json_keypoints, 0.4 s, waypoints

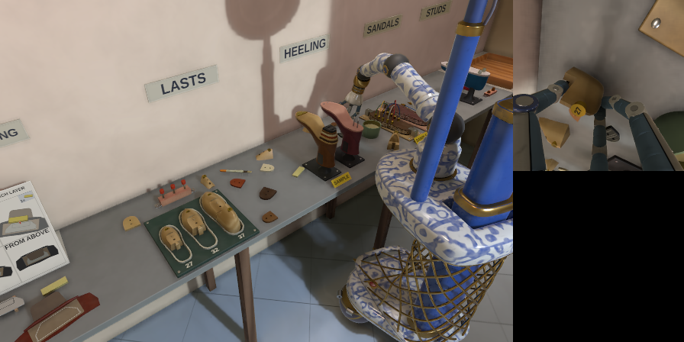R 691 -8 38, 6 23 -97, -96 -24 -12, 33, tips 0 -57 147, 7 7 146, -4 5 145. Base. Camera -749 881 922, 78 -20 -59, -29 -96 -5
{"arm": {"points": [683.3, -34.9, 154.6, 716.4, -1.5, 41.1, 665.6, -14.3, 34.8], "thumb": [0.0, -57.1, 146.6], "index": [7.0, 7.1, 146.0], "middle": [-3.6, 4.8, 145.3]}, "base": [0.0, 0.0, 0.000]}

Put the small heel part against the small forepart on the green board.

{"arm": {"points": [658.6, -44.6, 304.4, 692.0, -10.9, 190.9, 640.3, -24.0, 184.6], "thumb": [0.0, -24.8, 140.8], "index": [-20.7, -12.2, 120.7], "middle": [21.5, -13.4, 120.7]}}
